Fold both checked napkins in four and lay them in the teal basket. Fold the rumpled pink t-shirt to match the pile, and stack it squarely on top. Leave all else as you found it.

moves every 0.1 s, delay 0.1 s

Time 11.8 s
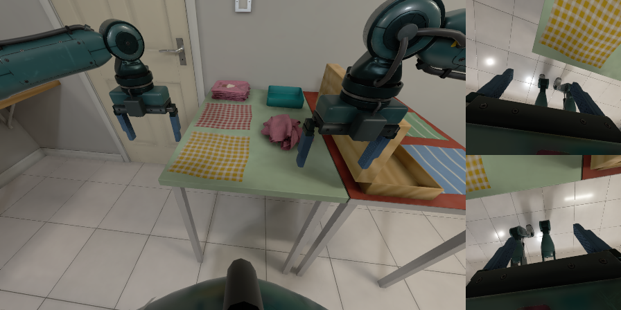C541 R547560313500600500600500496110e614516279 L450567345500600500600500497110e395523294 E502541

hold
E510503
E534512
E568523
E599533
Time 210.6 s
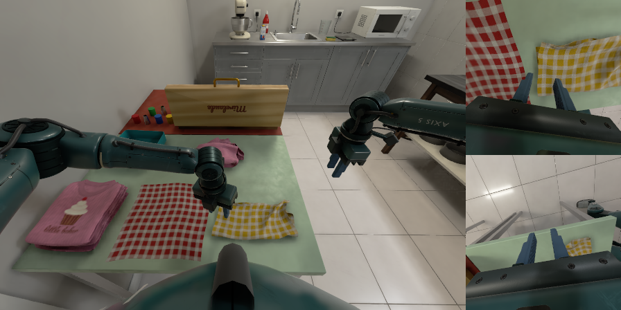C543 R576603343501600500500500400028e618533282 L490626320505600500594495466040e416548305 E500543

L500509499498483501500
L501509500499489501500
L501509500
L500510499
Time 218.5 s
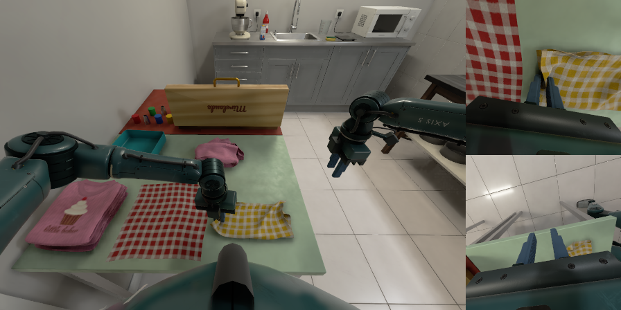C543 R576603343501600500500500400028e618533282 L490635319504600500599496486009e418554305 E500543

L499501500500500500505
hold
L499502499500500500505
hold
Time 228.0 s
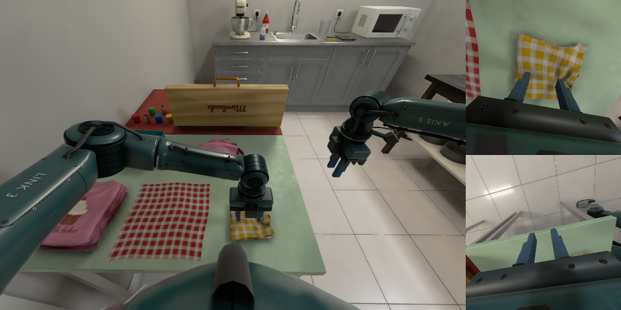C543 R576603343501600500500500400028e618533281 L512630316500600500600500499050e440551309 E500543

L499510500
L499508500
L500506500
L500503500
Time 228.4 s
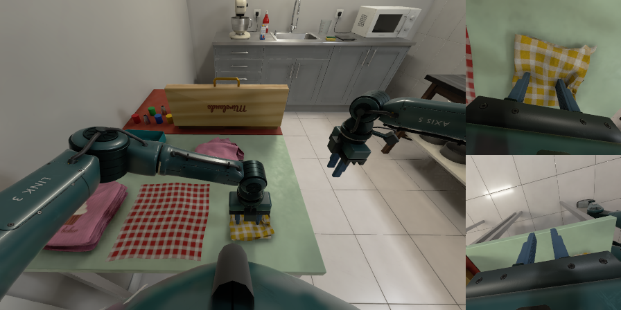C543 R576603343501600500500500400028e618533281 L512634316500600500600500499050e440554309 E500543

L500501500
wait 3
L500501499
L500501497
L499501495
L499501492
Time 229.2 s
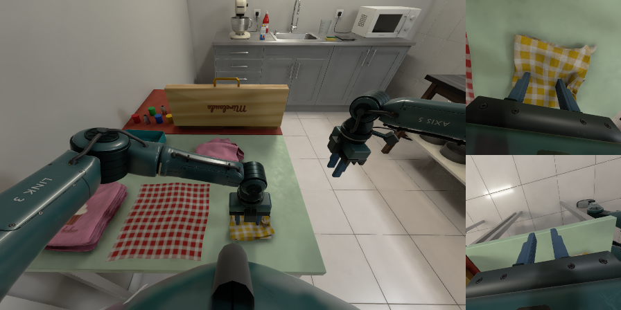C543 R576603343501600500500500400028e618533281 L512635316500600500600500499050e441555309 E500543

L498501489
L498501486
L498501484
L498501481
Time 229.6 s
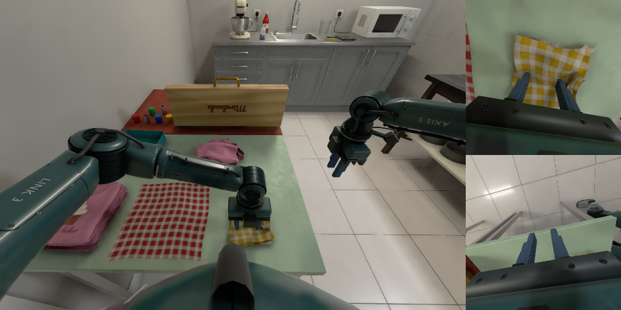C543 R576603343501600500500500400028e618533281 L511635312500600500600500499050e440555309 E500543

L498501480
L498501486
hold
hold
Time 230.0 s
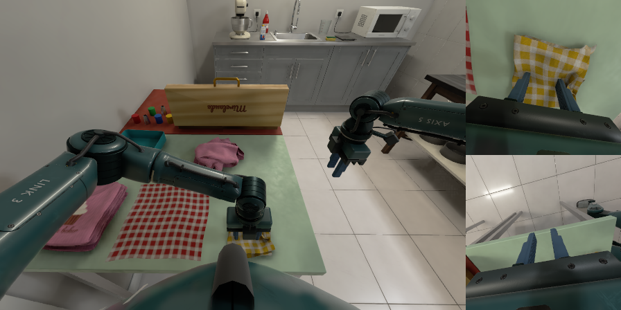C543 R576603343501600500500500400028e618533282 L510635305500600501600500499050e439556308 E500543

hold
L499500488e500499500
L497500477e500499500
L496501473
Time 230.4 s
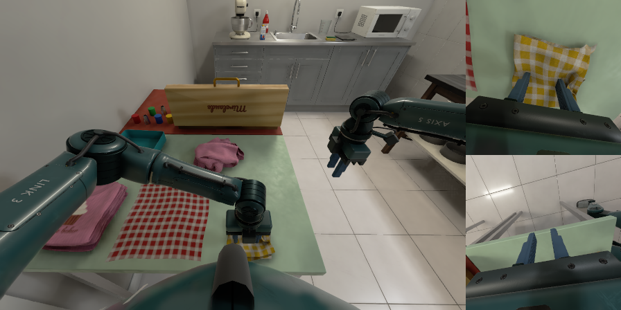C543 R576603343501600500500500400028e618533281 L510635301500600500600500499050e439556308 E500543

L496501476
L497500479
L498501482
L498501485
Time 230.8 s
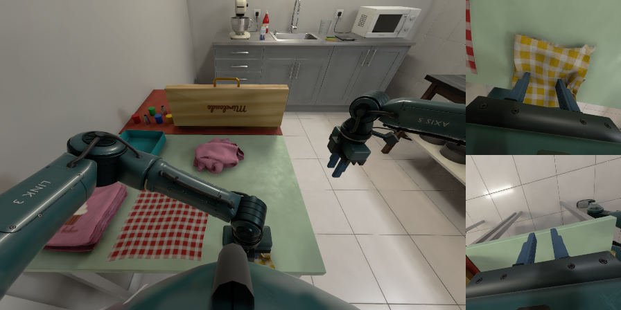C543 R576603343501600500500500400028e618533281 L508635292500600500600500499050e438556308 E500543

L498500488
L499500492
L500500495
L500499498
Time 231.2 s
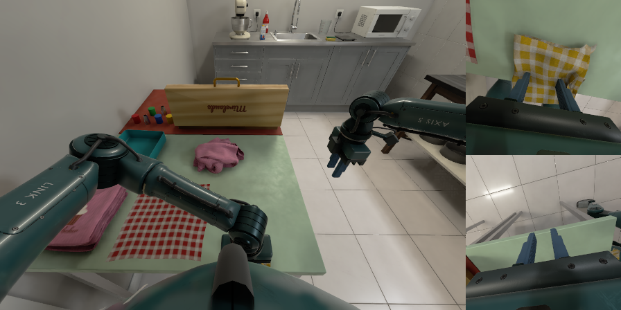C543 R576603343501600500500500400028e618533281 L508635287500600500600500499050e439557308 E500543

L500496499500501500500
L500492501500506500500e500489503
L499487503500512500500
L499481506500515500500
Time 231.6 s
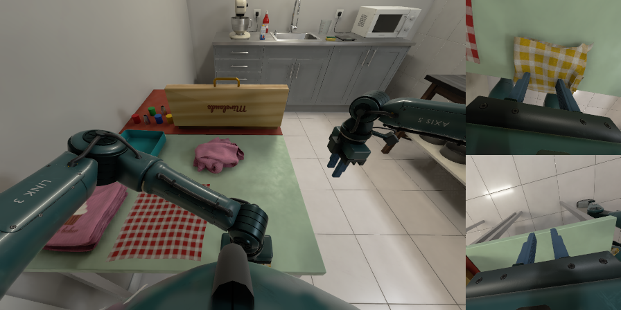C543 R576603343501600500500500400028e618533281 L508632287500600500600500493050e439556308 E500543

L498476509500516500500
L497470511500516500500
L497469511500515500500
L498479507500509500500
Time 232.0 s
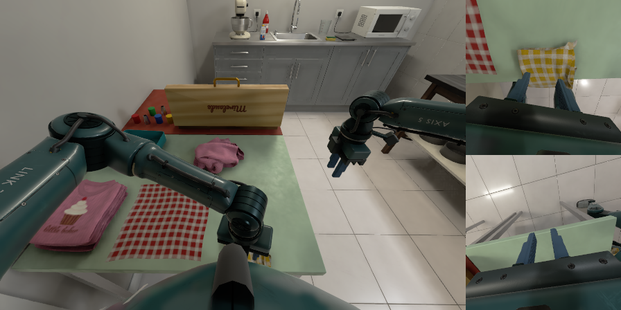C543 R576603343501600500500500400028e618533281 L507621291501600500596500471050e437548310 E500543

hold
hold
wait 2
L500500500 B499500500
B493500500
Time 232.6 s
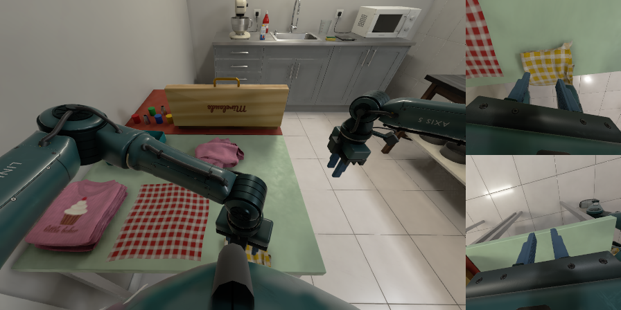C543 R576603343501600500500500400028e618533281 L506618292500600500594500466050e435544310 E500543

B481500500
B467500499
B455500499
B446500499
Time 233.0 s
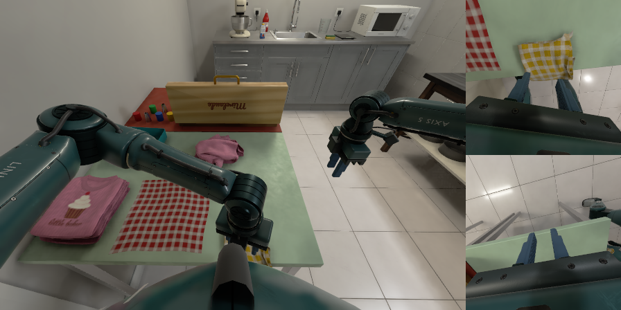C544 R576603343501600500500500400028e618533281 L506618292500600500594500466050e435544309 E500543

B440500499
B436500498
B437500498
B440500499
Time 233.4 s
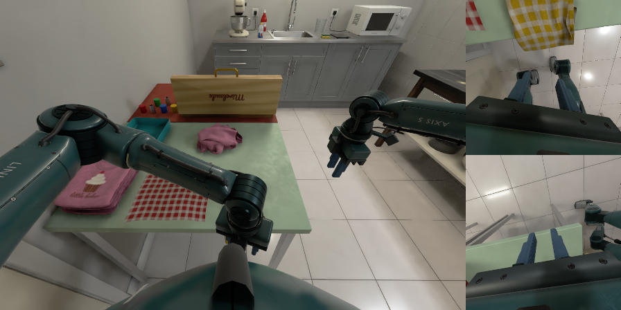C543 R576603343501600500500500400028e618533282 L506618292500600500594500466050e435544310 E500543

B447500499
B456500499
B466499499
B480499500
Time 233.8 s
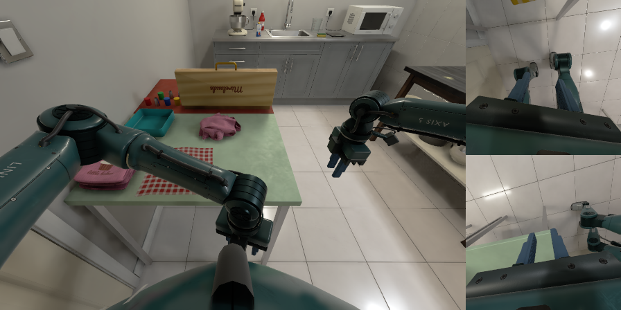C543 R576603343501600500500500400028e618533282 L506618292500600500594500466050e435544310 E500543

hold
hold
hold
L500500500
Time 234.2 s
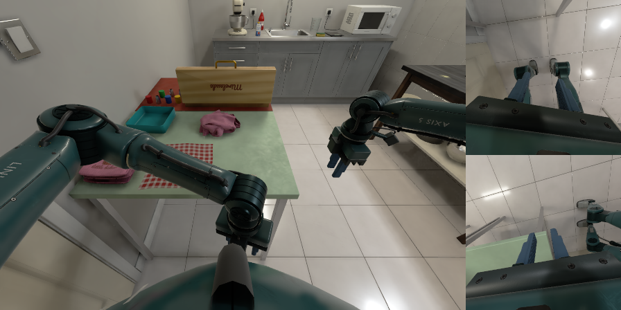C543 R576603343501600500500500400028e618533281 L506618292500600500594500466050e435544310 E500543

hold
hold
hold
L500501506505506502500
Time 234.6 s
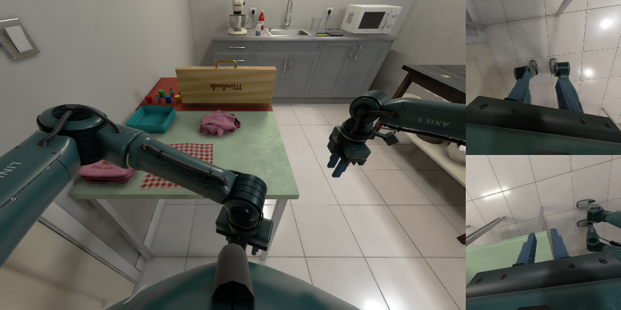C543 R576603343501600500500500400028e618533281 L506618292500600500594500466050e435544310 E500543

L500501511509511504503
L501502514511514504500
L501502514511514504503
L500503514512513504500
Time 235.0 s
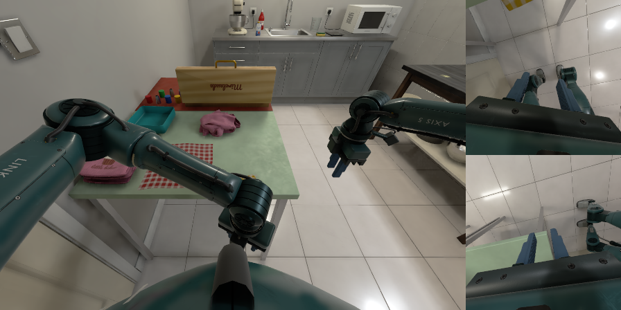C543 R576603343501600500500500400028e618533281 L506619296497599513587509452055e438542310 E500543

L501503514512513505500
L501503514512514505500
L501503513511514504503
L500503513511513504500
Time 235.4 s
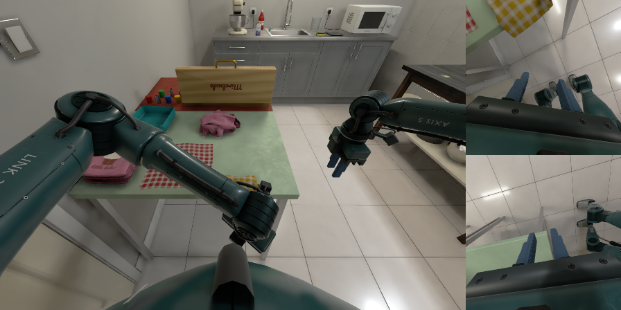C543 R576603343501600500500500400028e618533281 L506620302494595531575524438058e444539310 E500543

L501504513511513504500
L501504513511513504500e512494499
L501504512511514505500e513492499
L500504512512514505500
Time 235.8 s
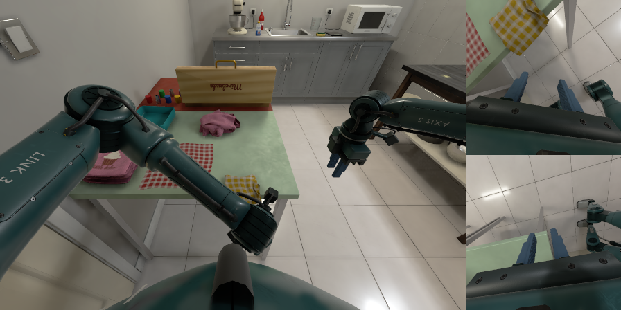C543 R576603343501600500500500400028e618533281 L507622308496589546560539430057e448537310 E500543

L500504512512513505503
L500505513512511506500
L501505513511509507500
L501506512512507508500e516509498
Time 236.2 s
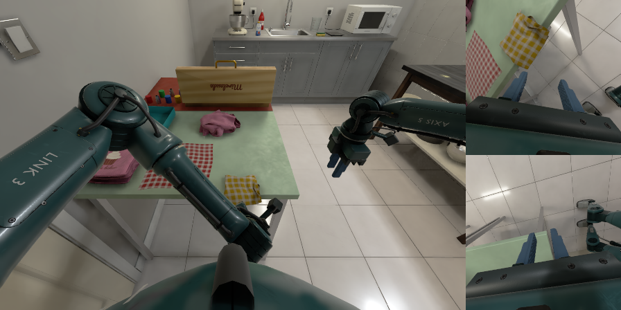C543 R576603343501600500500500400028e618533281 L507624313499579561543556429060e454536310 E500543

L501506512512506509500e511516498
L500506511512507509500e507521498
L500506512512507509500e505521498
L501507511512507508500e505522497
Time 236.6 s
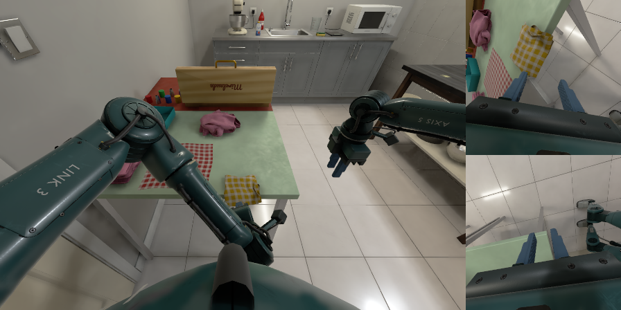C543 R576603343501600500500500400028e618533281 L507626318496567574528572436060e459541309 E500543

L501508511512507508500e506522496
L500507511512507508500e504521496
L500508511512507509500e503520496
L501508511512507509500e502521495
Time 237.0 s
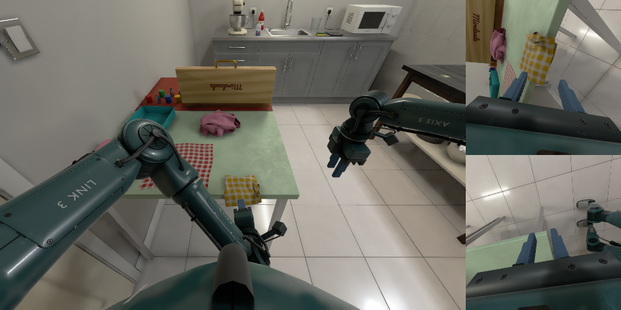C543 R576603343501600500500500400028e618533281 L507629323497552585512585448060e461550307 E500543

L501508510511507508500e501520495
L500505506507504505500e500512497
hold
hold
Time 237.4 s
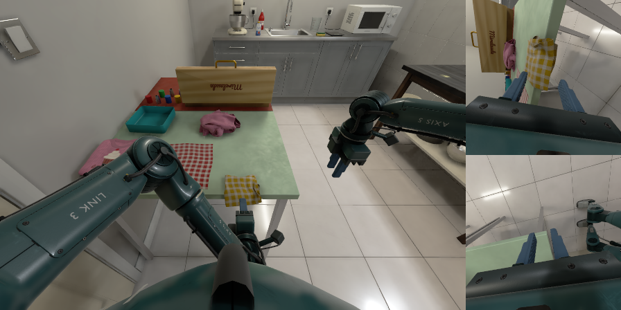C543 R576603343501600500500500400028e618533281 L508632327500541591500591459060e461558306 E500543

hold
L499506503505500500505e498512497
L499510505510500500509e499526492
L500510505512500500500e498529490
L500506506511500500500e497525491
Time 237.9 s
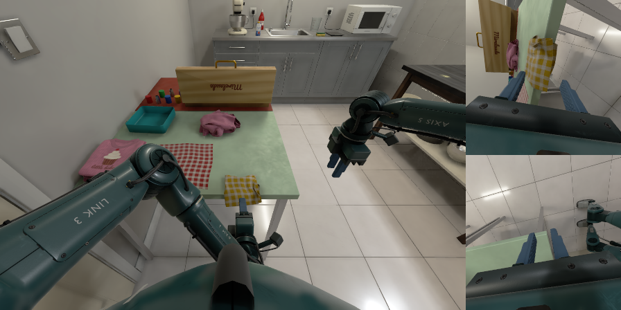C543 R576603343501600500500500400028e618533281 L508634328500534594500594466069e461563304 E500543

L499504508507500500500e494516495
L499502509e493508498
L500500511e492503500
L500500512e492502501
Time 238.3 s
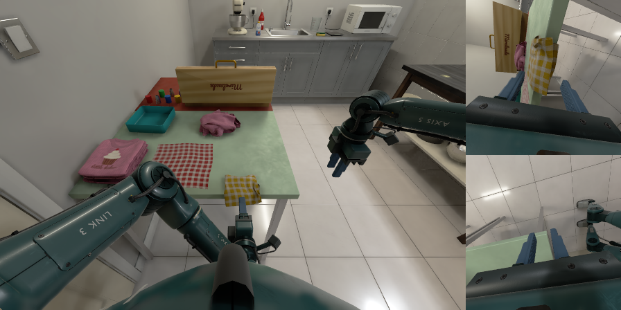C543 R576603343501600500500500400028e618533281 L508635331500524597500597476069e459570301 E500543

L500501514e490504500
L500501515e488506499
L500500516e487507499
L500500516e489507499
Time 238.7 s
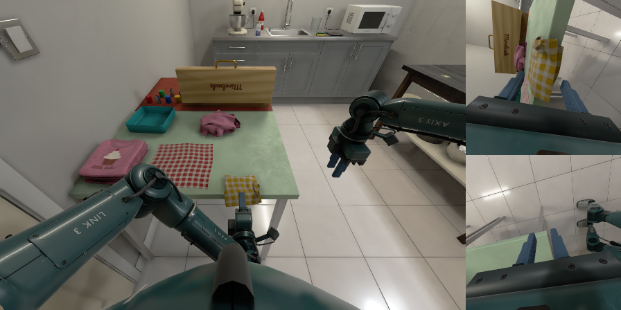C543 R576603343501600500500500400028e618533281 L508636337500524597500597476069e455572301 E500543

L500500511e493504499
hold
hold
hold
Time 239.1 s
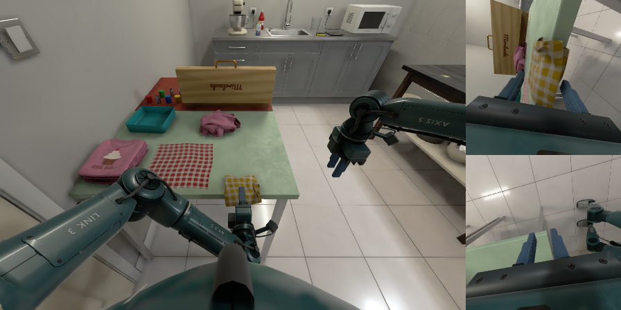C543 R576603343501600500500500400028e618533281 L508636341500524597500597476069e452574301 E500543

L499499500500500500493
Le495504499
L500498501
L500498500500500500493e494506497
Le494506497
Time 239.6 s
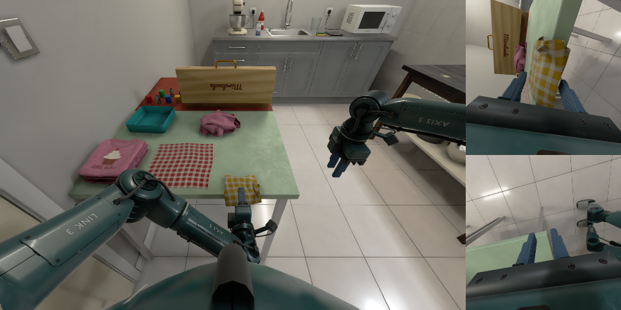C543 R576603343501600500500500400028e618533281 L508635341500524597500597476062e451575301 E500543

L500499500500500500493
Le495505498
L500498500500500500493
L499498500
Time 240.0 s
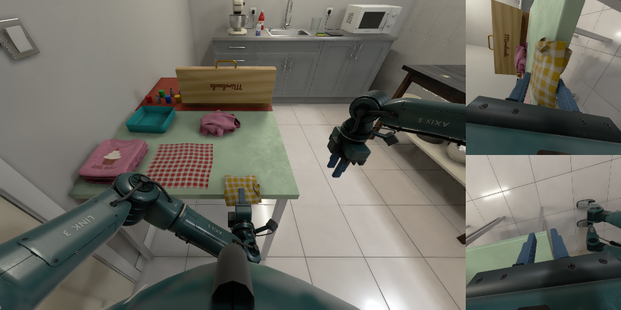C543 R576603343501600500500500400028e618533281 L508635341500524597500597476048e448577300 E500543

L500498500500500500493
L500499500
L500498500500500500493
hold
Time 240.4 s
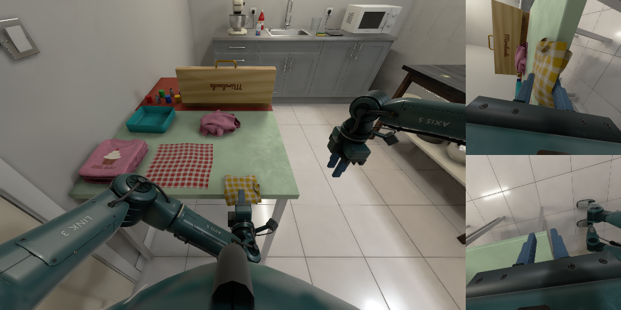C543 R576603343501600500500500400028e618533281 L508634341500524597500597476034e448577300 E500543

L500498500500500500493
hold
L500499500500500500493
L500499501
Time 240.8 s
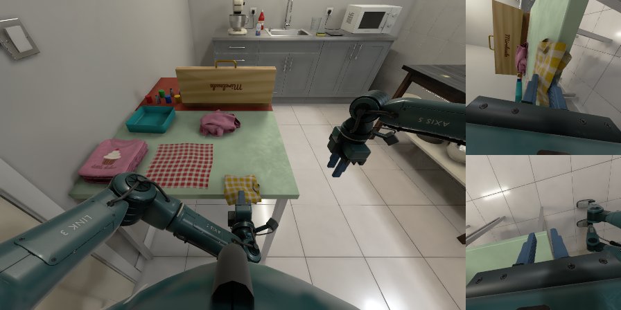C543 R576603343501600500500500400028e618533281 L508633341500524597500597476020e447576300 E500543

L500498501500500500495
L500499500
L500500500500500500497
hold
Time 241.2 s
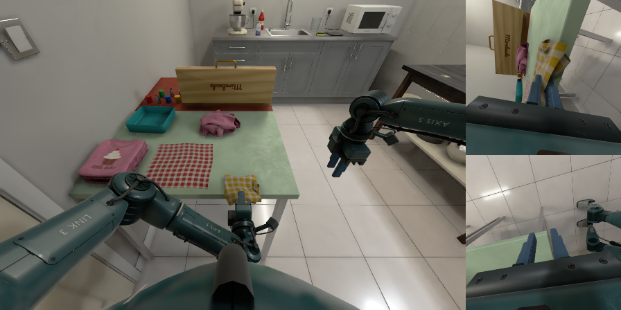C543 R576603343501600500500500400028e618533281 L508633341500524597500597476009e447576300 E500543

L500500500
L500499500
L500492501496500500497
L499484502493500500500
L499480503491500500497
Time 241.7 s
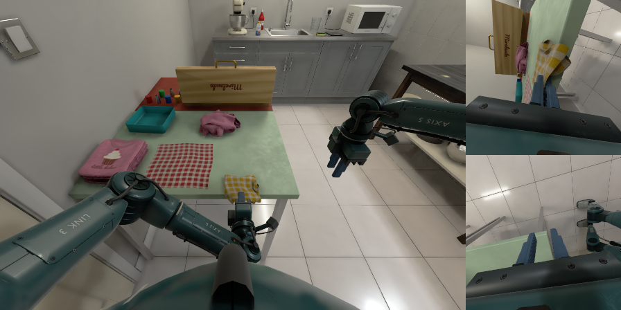C543 R576603343501600500500500400028e618533281 L508631341500527596500596473003e446575301 E500543

L498480503490500500500
L499479504490500500500
L498479505491500500504
L497480505491500500500
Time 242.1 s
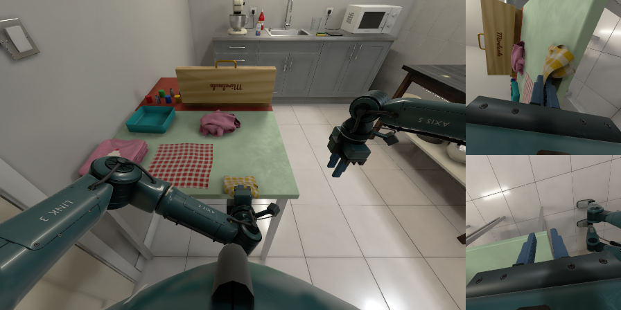C543 R576603343501600500500500400028e618533281 L507623343500540592500592460002e441568304 E500543

L496479505491500500500
L495479505491500500500
L494479505490500500500
L492479507490500500500
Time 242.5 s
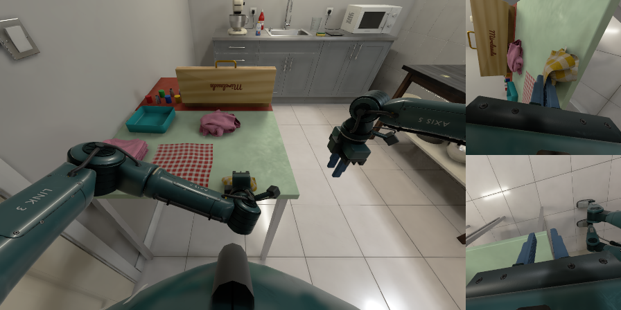C543 R576603343501600500500500400028e618533281 L505614345500552586500586448003e435560307 E500543

L489479508490500500500
L487479508490500500500e483477502
L485478508490500500500e481479500
L483478509490500500500e480482498
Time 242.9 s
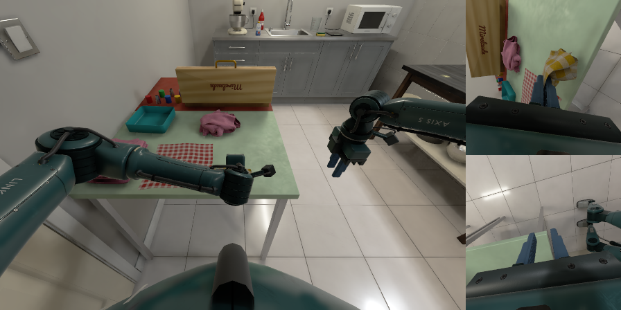C543 R576603343501600500500500400028e618533281 L501605348500564577500577436003e428552308 E500543

L481479509490500500500e479481497
L479479510491500500500
L478478511490499500500
L476478511490500500500
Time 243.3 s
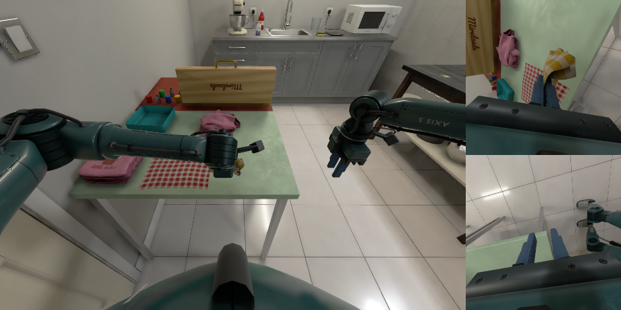C543 R576603343501600500500500400028e618533281 L493596351500574567500567426003e419544306 E500543

L477479511491500500500
L485487507494500500500
hold
hold
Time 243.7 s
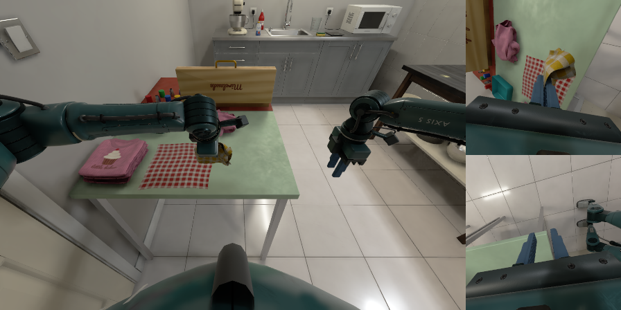C543 R576603343501600500500500400028e618533281 L485588355500582557500557418003e412539304 E500543

hold
hold
hold
hold
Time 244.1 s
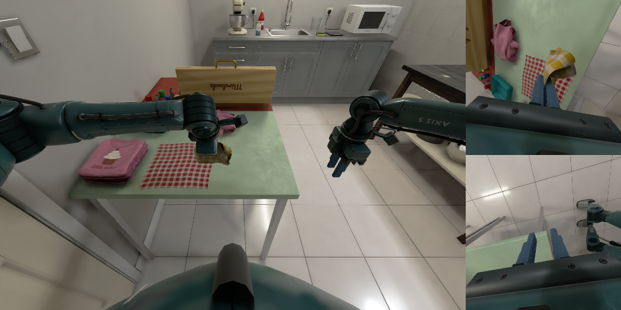C543 R576603343501600500500500400028e618533281 L485588355500582557500557418003e412539304 E500543

L500501501
hold
hold
hold
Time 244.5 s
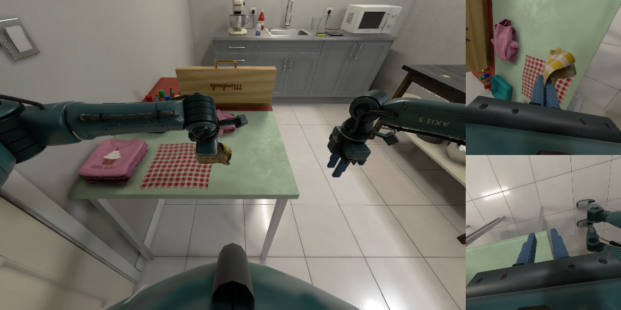C543 R576603343501600500500500400028e618533281 L485588356500582557500557418003e412539304 E500543

hold
hold
hold
B504500500
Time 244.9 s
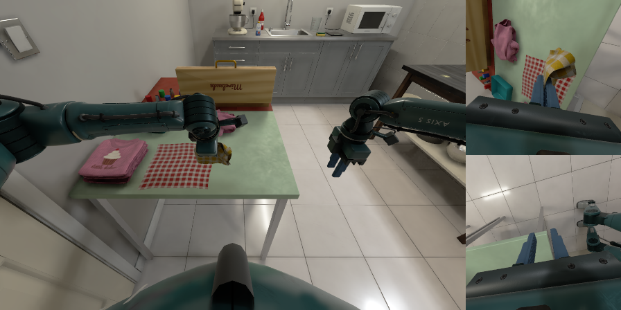C543 R576603343501600500500500400028e618533281 L485588356500582557500557418003e412539304 E500543

B513500500
B525500500
B538500500
B550500500
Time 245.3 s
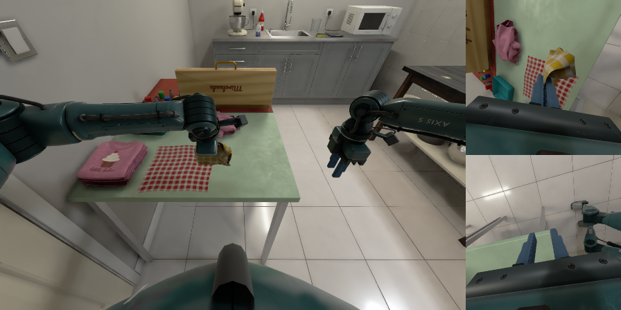C543 R576603343501600500500500400028e618533282 L485588356500582557500557418003e412539305 E500543

B558500500
B563500500
B564500500
B563500500
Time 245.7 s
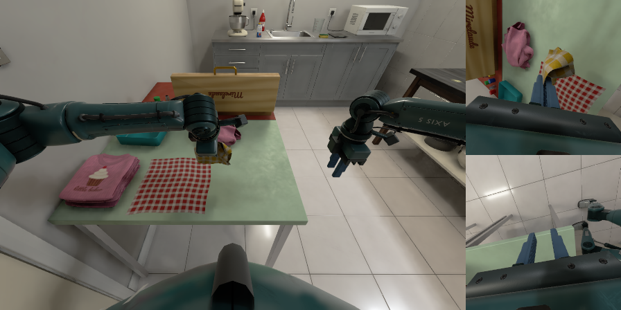C543 R576603343501600500500500400028e618533281 L485588356500582557500557418003e412539304 E500543

B559500500
B551500500
B540500500
B528500500
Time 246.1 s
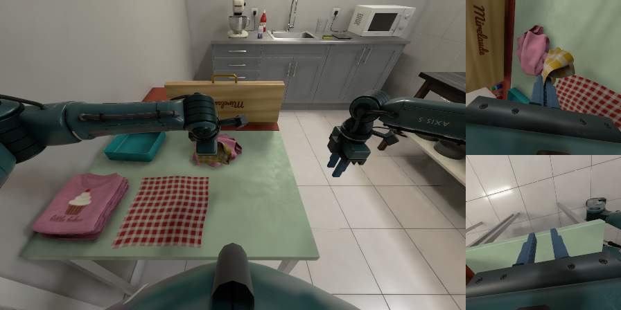C544 R576603343501600500500500400028e618533281 L485588355500582557500557418003e412539303 E500543

B516500500
hold
hold
hold
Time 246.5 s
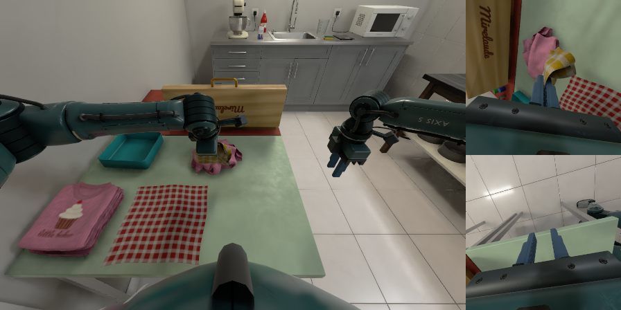C544 R576603343501600500500500400028e618533281 L485588356500582557500557418003e412539303 E500543

hold
hold
hold
hold
